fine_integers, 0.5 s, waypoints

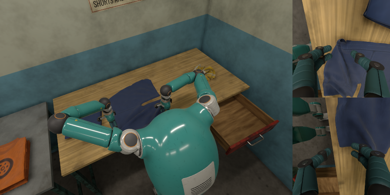R 289 -103 902, 1 0 -100, 100 -1 1, 50, tips 0 -34 145, 12 33 147, -12 33 147. L 380 267 902, 0 -1 -100, 100 0 0, 47, tips 0 33 145, 12 -32 146, -12 -31 146. Base. Camera -338 269 1871, 63 -24 -73, -43 -90 -8
28892,-10267,90188,22356,22034,93,4960,0,-3387,14530,1151,3256,14660,-1151,3311,14692,37977,26653,90242,22122,22207,-7,4731,0,3299,14544,1152,-3183,14628,-1152,-3101,14632,0,0,0

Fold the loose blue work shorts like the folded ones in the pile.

29194,-8260,86561,22362,22040,82,2311,0,-2165,14304,1151,2263,14480,-1152,2280,14513,37773,26250,86502,22139,22203,-14,3888,0,2950,14564,1151,-2817,14687,-1152,-2837,14691,-13,-1,0
